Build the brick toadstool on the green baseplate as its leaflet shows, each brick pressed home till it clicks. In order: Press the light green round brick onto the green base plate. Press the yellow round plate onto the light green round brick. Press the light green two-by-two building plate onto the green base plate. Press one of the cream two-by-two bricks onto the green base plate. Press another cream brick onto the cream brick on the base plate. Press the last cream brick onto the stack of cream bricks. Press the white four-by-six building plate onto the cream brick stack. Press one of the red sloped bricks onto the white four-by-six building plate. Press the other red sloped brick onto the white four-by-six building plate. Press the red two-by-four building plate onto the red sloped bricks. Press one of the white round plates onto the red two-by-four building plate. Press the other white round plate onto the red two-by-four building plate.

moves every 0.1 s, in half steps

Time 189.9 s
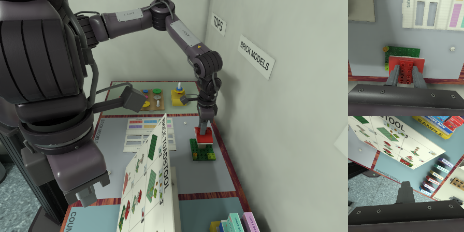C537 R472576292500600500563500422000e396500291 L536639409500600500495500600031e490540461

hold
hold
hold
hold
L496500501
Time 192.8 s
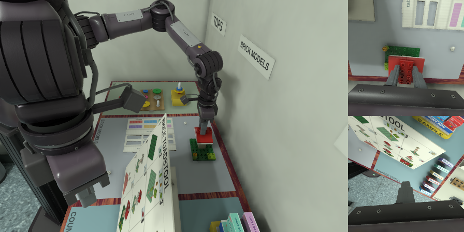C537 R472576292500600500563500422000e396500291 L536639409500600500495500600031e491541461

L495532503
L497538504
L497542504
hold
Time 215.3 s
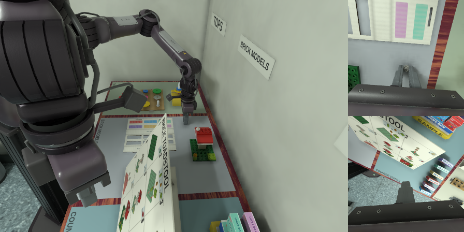C537 R472576292500600500563500422000e396500291 L522661450500600500492500600013e472554491

hold
hold
hold
hold
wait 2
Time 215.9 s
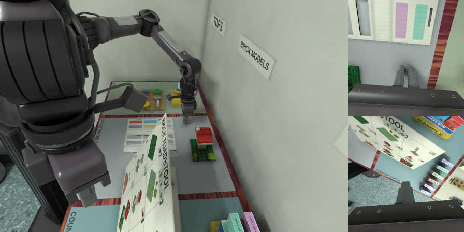C537 R472576292500600500563500422000e396500291 L522661450500600500492500600008e472554491

L500468498500506498500
L504434490500516498500
L511412467500530500500
L521404441500542502500
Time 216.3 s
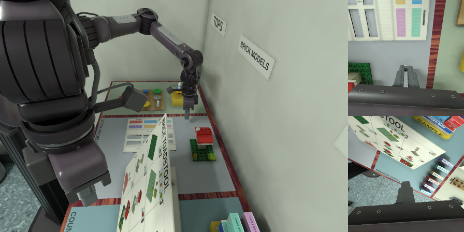C537 R472576292500600500563500422000e396500291 L523649447501600500505500600008e471552492

L534414414500548502500
L542430397500548500500
L544444389500548500500e565458407
L543454391500546500500e559450396
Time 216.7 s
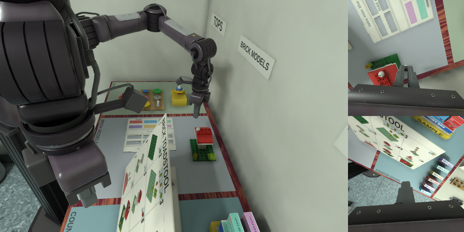C537 R472576292500600500562500422000e396500291 L531635429500600499536501593008e483545477

L540470401500542498500e548464398
L534490414500536498500
L518514448500524498500
L507530479498512500500
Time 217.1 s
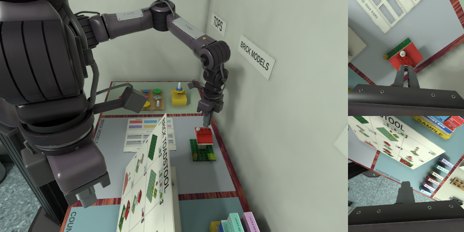C537 R472576291500600500562500422000e396500290 L540631407500600500563500577008e491540459

L500524498
hold
L496498501500500498500
hold
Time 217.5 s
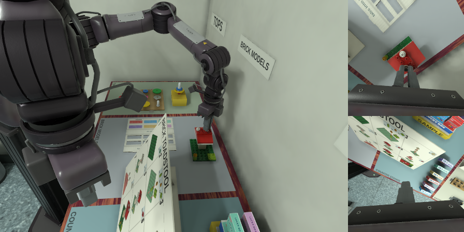C537 R472576292500600500563500422000e396500290 L540635407500600499565500576008e491542459

hold
hold
hold
L498502500
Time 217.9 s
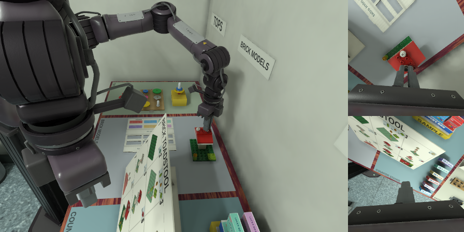C537 R472576292500600500563500422000e396500290 L540635407500600500565500576008e491542459

L496504499
L496506499
L498508500
L498508500
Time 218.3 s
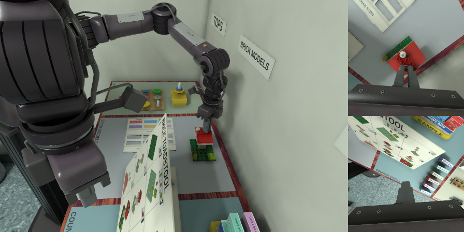C537 R472576292500600500563500422000e396500290 L540637407500600500565500576008e492543459

L496508499
L496510501
L496510501
hold
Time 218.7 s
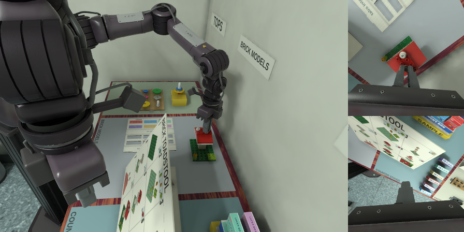C537 R472576292500600500563500422000e396500290 L540637407501600500565500576008e492543459

hold
L498506502
L498502502
hold
hold
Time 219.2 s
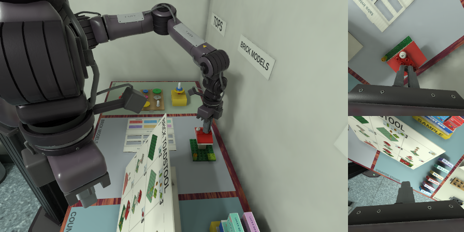C537 R472576292500600500563500422000e396500290 L540637407500600500565500576008e492543458

hold
L498498500
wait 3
L498498502500500500510
hold
hold
L496498499
hold
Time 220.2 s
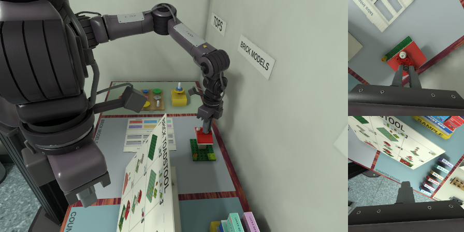C537 R472576292500600500563500422000e396500290 L540637407500600500565500576018e492543458

hold
hold
hold
L498470502
L497442508500500500540
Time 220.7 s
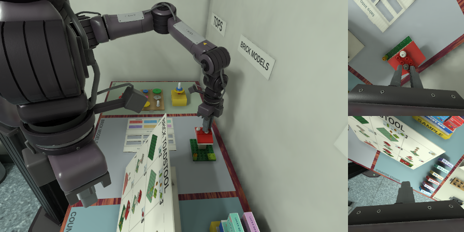C537 R472576292500600500563500422000e396500290 L540633407500600499565500576018e492542459

L496426536500500500540
L495424568500500500540e475460541
L497436583500500500540e473464544
L498452579500500500540
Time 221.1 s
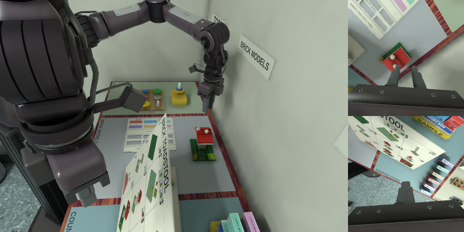C537 R472576292500600500563500422000e396500290 L540618422500600499565500576035e486535469

L497470560502500500540
L497482542502500500538
L499490520
hold
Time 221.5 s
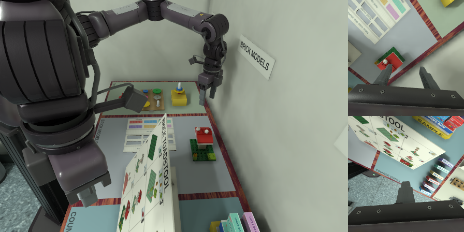C537 R472576292500600500563500422000e396499290 L540615429500600500565500576074e483535475

hold
L496498499
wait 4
R496500499500500500540
R496500499500500500540
R496500499500500500540
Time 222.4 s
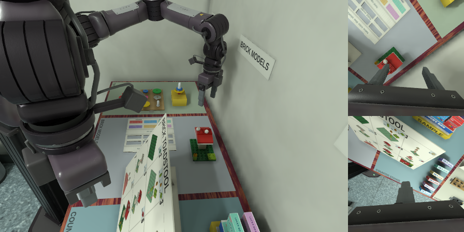C537 R472576292500600500563500422000e396499290 L540615429500600500565500576080e483535475

R496500499500500500540
R496498499500500500540
R496498499500500500540
R496500499500500500540
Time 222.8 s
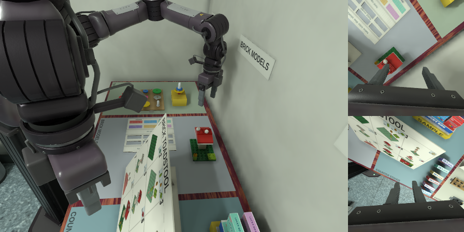C537 R472576292499600500563500422029e396499291 L540615429500600500565500576080e483535475

R496500499500500500540
R498500500500500498529
hold
hold
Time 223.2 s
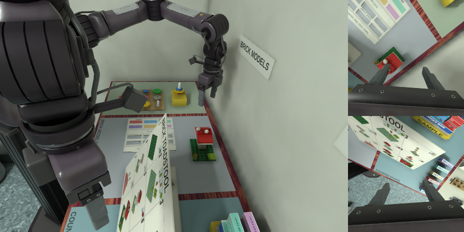C537 R472576292500600500563500422080e396500290 L540615429500600500565500576080e483535475

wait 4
R496498497
R495498495
hold
R496500499
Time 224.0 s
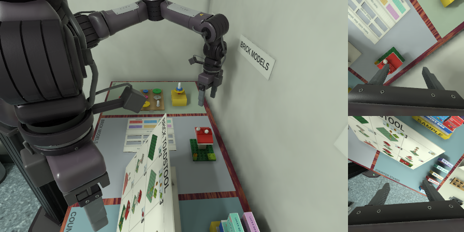C537 R472576291500600500563500422080e395500290 L540615429500600500565500576080e483535475

hold
hold
hold
hold
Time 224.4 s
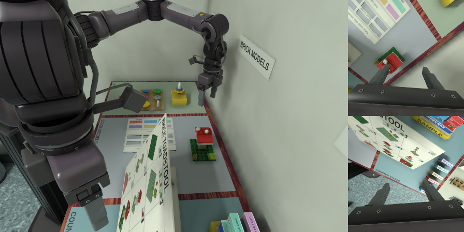C537 R472576291500600500563500422080e395500290 L540615429500600500565500576080e483535475

hold
hold
hold
hold
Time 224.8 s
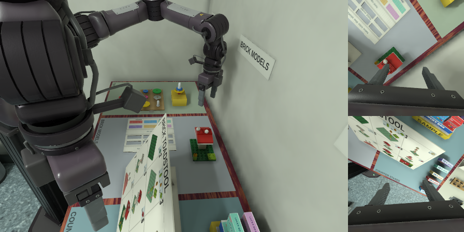C537 R472576291500600500563500422080e395500290 L540615429500600500565500576080e483535475

done
